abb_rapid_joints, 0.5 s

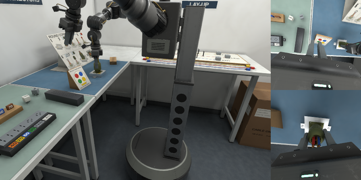R joints 98 -6 -110 86 -70 9 -18, 491 31 924, 1 0 -100, 35 -94 0, 50. L joints 137 47 -121 130 -68 4 -16, 494 301 1134, 41 -4 -91, -10 -100 0, 13. Torso joints 755. Base. Camera -65 1027 1292, 23 -86 -45, -96 -27 1
T_ROB_R: MoveAbsJ [98.3,-6.3,-109.9,85.8,-69.7,9.2,-18.3], vmax, fine, tool0;
T_ROB_R: g_MoveTo 50.0;
T_ROB_L: MoveAbsJ [137.1,46.8,-120.6,129.7,-67.7,4.0,-15.6], vmax, fine, tool0;
T_ROB_L: g_MoveTo 12.8;
Set_torso [754.7];
Set_base [0.0,0.0,0.0];

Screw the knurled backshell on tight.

T_ROB_R: MoveAbsJ [98.2,-6.5,-109.8,85.7,-70.0,9.4,46.1], vmax, fine, tool0;
T_ROB_R: g_MoveTo 40.1;
T_ROB_L: MoveAbsJ [137.2,46.9,-120.6,129.7,-67.8,4.1,-15.6], vmax, fine, tool0;
T_ROB_L: g_MoveTo 13.4;
Set_base [-0.1,0.0,0.0];
